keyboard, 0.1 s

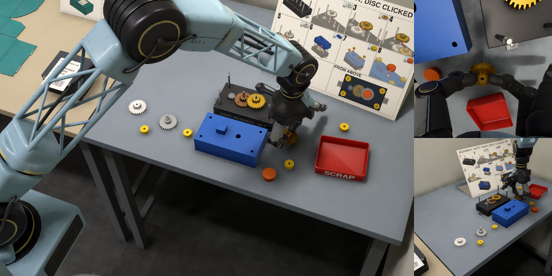R 140 1253 923, -1 100 0, 62 0 79, 16, tips 0 -22 157, 30 124 158, 0 18 160, -30 126 155. Base. Camera 1291, -5 80 59, 100 6 0

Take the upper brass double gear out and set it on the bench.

> f7 x15
